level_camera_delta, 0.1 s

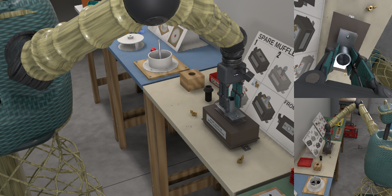R 237 683 1105, 0 100 0, -93 0 -37, 31. Base. Camera 812, -4 50 86, 100 7 0

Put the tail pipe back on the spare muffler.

R499503498500500500469 B500500500
